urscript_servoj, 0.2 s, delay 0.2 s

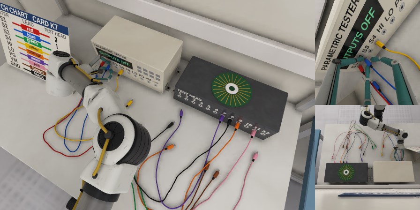R joints 108 0 -105 78 -128 66 86, 749 177 54, 78 8 -62, -62 -6 -78, 24, tips 0 -20 199, 15 9 200, -16 10 199. Torso joints 259. Base. Camera 386 -288 724, 40 21 -89, 47 -88 0
servoj([1.8911, 0.0077, -1.8355, 1.3570, -2.2423, 1.1482, 1.5056])
rq_move(220)
set_thumb([0.000, -0.020, 0.199])
set_index([0.015, 0.009, 0.200])
set_middle([-0.016, 0.010, 0.199])
set_torso([0.259])
set_base([0.000, 0.000, 0.0000])

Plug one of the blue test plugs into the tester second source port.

servoj([1.8910, -0.0083, -1.8335, 1.3488, -2.2405, 1.1745, 1.5269])
rq_move(223)
set_thumb([0.000, -0.018, 0.200])
set_index([0.014, 0.009, 0.200])
set_middle([-0.015, 0.009, 0.200])
set_base([0.000, 0.000, 0.0001])
